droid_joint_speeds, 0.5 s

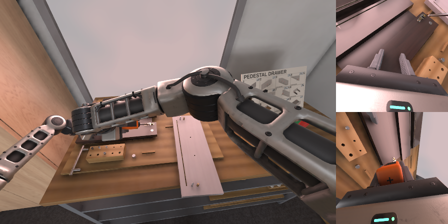R joints 89 -20 -110 66 57 -83 7, 497 129 160, 63 -18 -75, 77 3 64, 42. L joints 36 40 -37 66 92 -55 -62, 572 248 55, 42 -61 -67, -83 -56 -1, 44. Torso joints 481. Base. Camera 121 -9 542, 75 -7 -66, -10 -99 0

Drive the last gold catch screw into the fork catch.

[0.14, 0.39, 0.42, 0.17, 0.32, 0.05, -0.26, 0.71, 0.00, 0.00, 0.00, 0.00, 0.00, 0.00, 0.00, 0.60, 0.000, 0.000, 0.000, 0.000]
